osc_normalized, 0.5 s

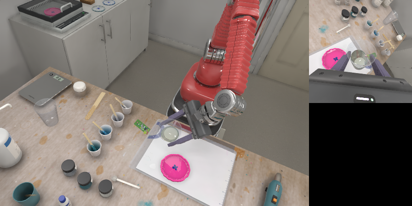R 573 -26 148, 18 -59 -79, -66 -66 35, 76. Camera 1065 101 843, -64 -26 -73, -44 89 7

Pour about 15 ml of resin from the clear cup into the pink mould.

[-0.051, 0.251, -0.203, -0.032, 0.334, 0.015, -0.14]
